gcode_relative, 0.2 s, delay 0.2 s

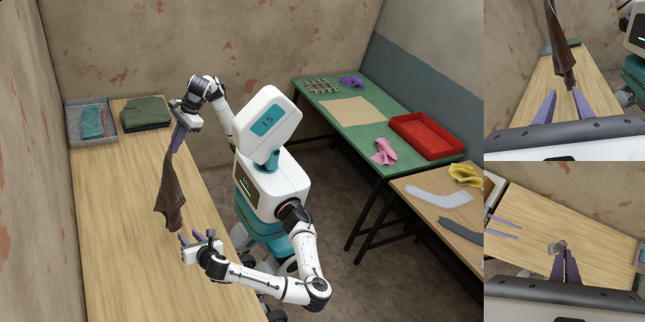R 416 -95 1291, 34 -2 -94, 19 -98 9, 5. L 437 125 1071, 4 -88 -47, -100 0 -8, 41. Base. Camera 717 876 2134, -39 -64 -66, -89 43 11

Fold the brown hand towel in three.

T1 G91 G1 X-1.6 Y0.2 Z0.0 A3.2 B0.0 C-7.8 S6.0
